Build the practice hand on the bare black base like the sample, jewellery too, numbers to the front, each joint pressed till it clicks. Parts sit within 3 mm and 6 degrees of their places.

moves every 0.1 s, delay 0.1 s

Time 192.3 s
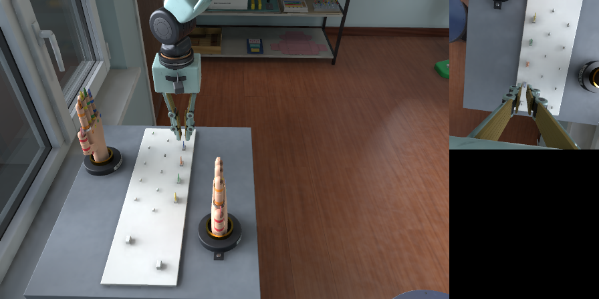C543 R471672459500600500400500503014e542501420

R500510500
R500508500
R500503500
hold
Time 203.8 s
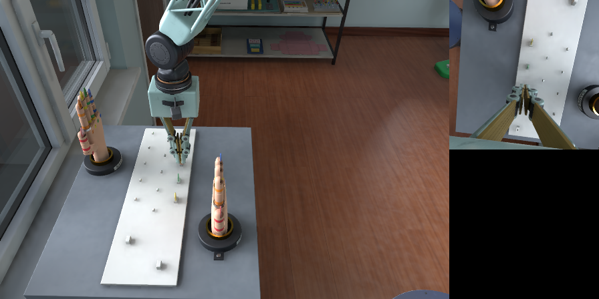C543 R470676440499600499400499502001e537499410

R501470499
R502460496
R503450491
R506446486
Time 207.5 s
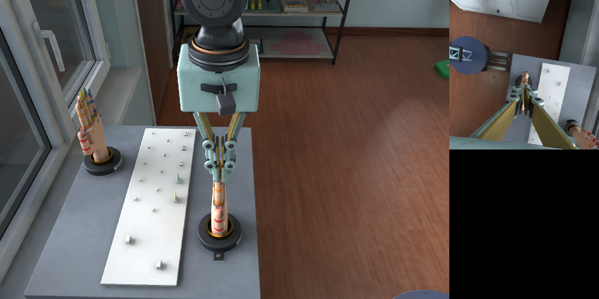C543 R499621371501600500400501501001e559436362

hold
hold
R500502500
R500503500
R500505500
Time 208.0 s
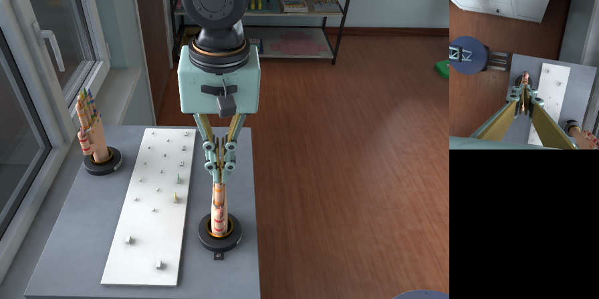C543 R499622371501600500400501501001e559437362

R500508500499500500500
R500509500
R500511500
hold
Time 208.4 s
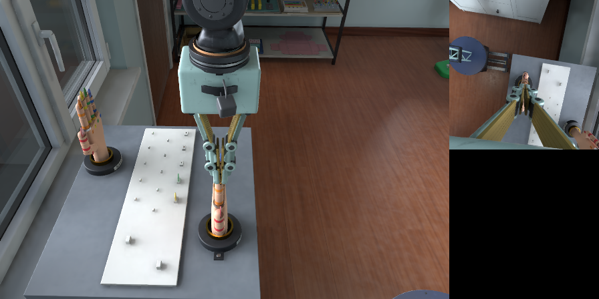C543 R499622371500600499400500501001e559437363

hold
R500506500
R500502500500500500500
R500500500
R500499500
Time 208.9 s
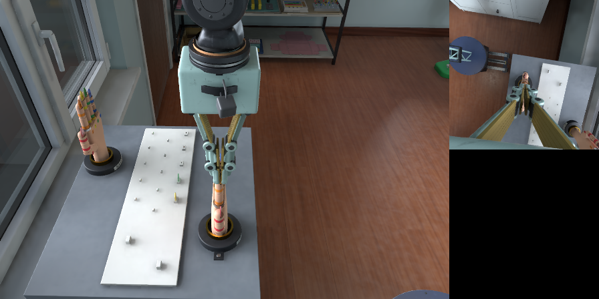C543 R499622371500600499400500501001e559437362

hold
hold
R500499500500500500510
R500499500500500500505
hold
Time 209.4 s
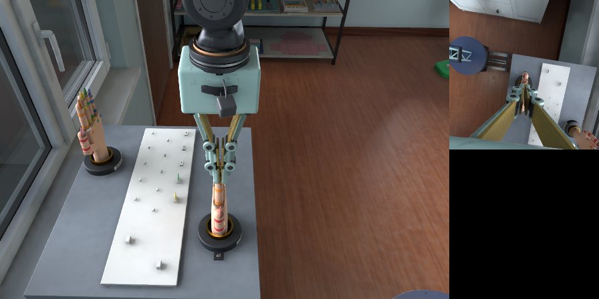C543 R499622371500600499400500501007e559437362

hold
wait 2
R500496500
R500489500
R496482507
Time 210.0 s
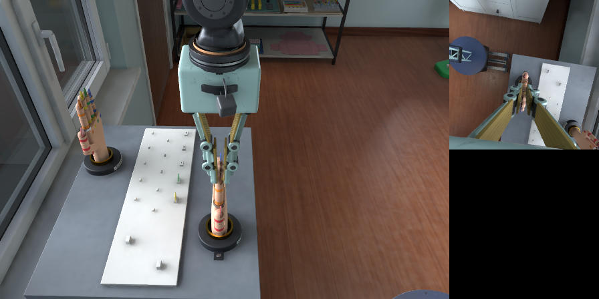C543 R499621371500600499400500501011e560436362

R489479520
R480487535500500500503
R475501545
R472514549
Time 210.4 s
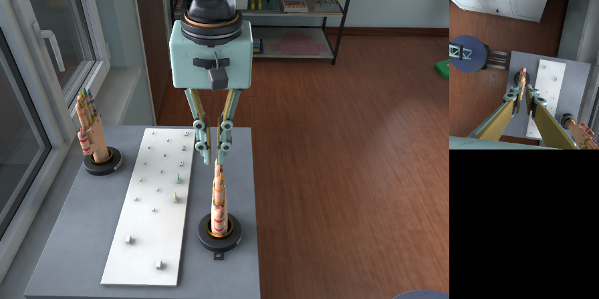C543 R495614379500600499400500501011e562434366

R471522549501501500500
R473528547
R474534545
R477538542
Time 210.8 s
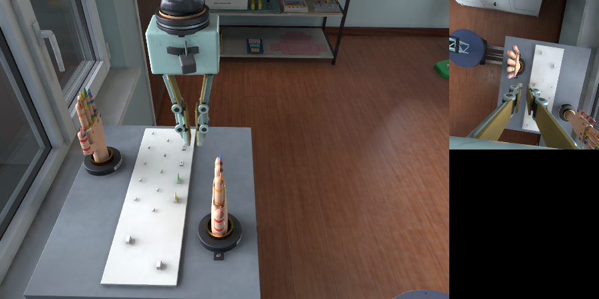C543 R483622399502600499400502502014e554447380

R478542538
R481547534
R484552529
R487554523
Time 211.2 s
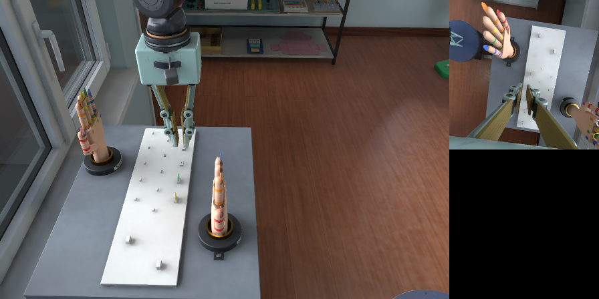C543 R474639416502600498400502502014e545465391

R490553516502501503500
R494545510
R497534504
R499523502
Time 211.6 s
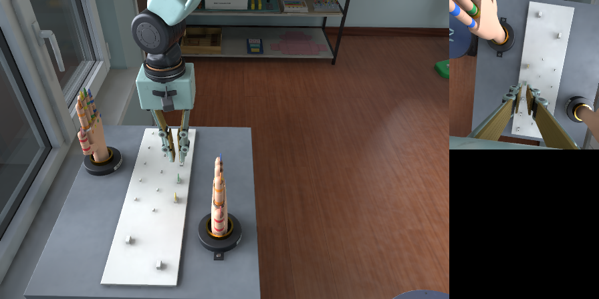C543 R470660423502600499400502503014e538484398

R499518500
R500513500
hold
hold
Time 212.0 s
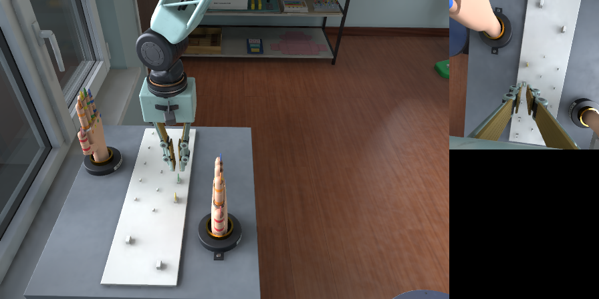C543 R470668424501600500400501503014e536490399

hold
hold
hold
R500507500
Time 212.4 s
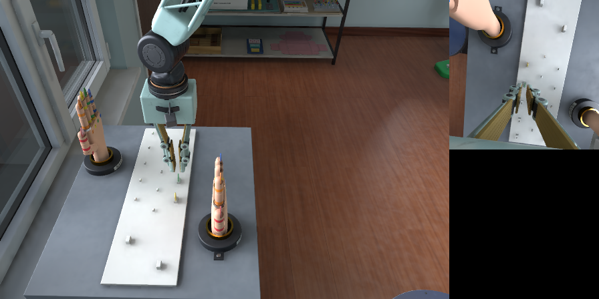C543 R470669424500600500400500503014e536490399

R499513500
R499517500500500499500
R500514499
R501511499
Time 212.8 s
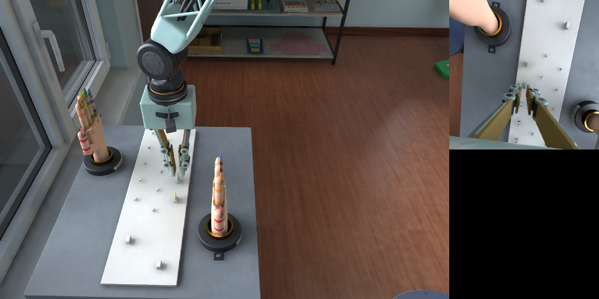C543 R469674424501600500400501503014e535494399

R500507500
hold
hold
hold
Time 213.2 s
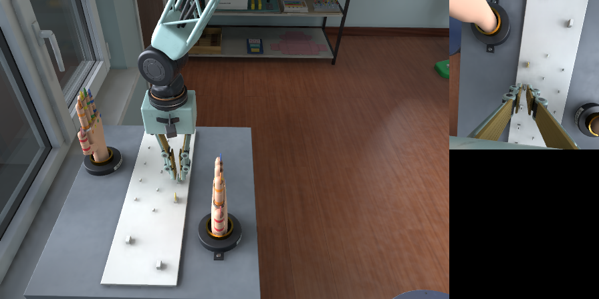C543 R469676424501600500400501503014e534497399

R500500500500500500486
hold
hold
hold
hold
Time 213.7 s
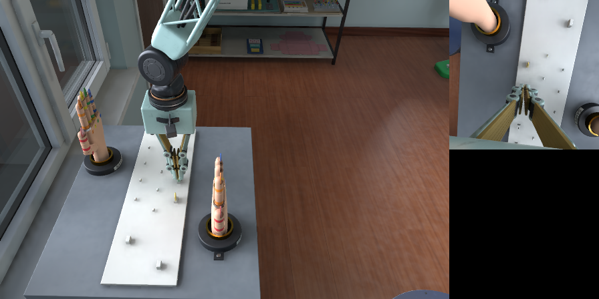C543 R469676424501600500400501503001e534497399

hold
hold
hold
R500492500
R500483500
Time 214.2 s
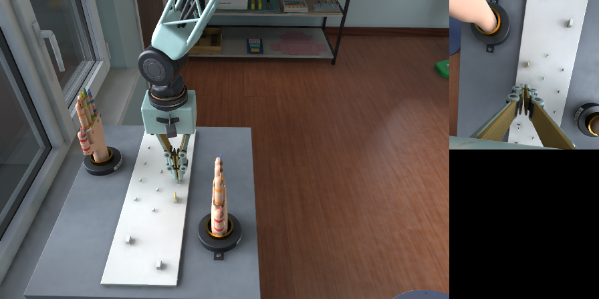C543 R469676424501600500400501503001e534496399

R501467499
R503456497
R505446494
R507443491
